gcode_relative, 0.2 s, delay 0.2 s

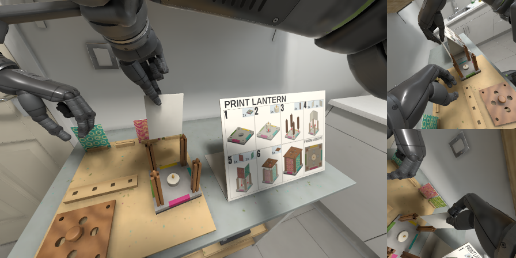R 501 15 282, 15 -33 -93, 97 21 8, 0, tips 14 41 125, 23 53 126, 5 54 125, -10 43 56, -22 42 51. L 487 200 212, -18 -14 -97, -24 97 -10, 16, tips 16 -31 125, 24 -62 126, 7 -63 126, -10 -40 66, -22 -39 60. Base. Head -10 21. Camera 215 -15 398, 80 -17 -58, -18 -98 5

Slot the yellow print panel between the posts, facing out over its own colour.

T1 G91 G1 X-0.2 Y-0.2 Z-3.6
T2 G91 G1 X0.0 Y0.0 Z0.0 A0.0 B0.0 C0.0 S16.8
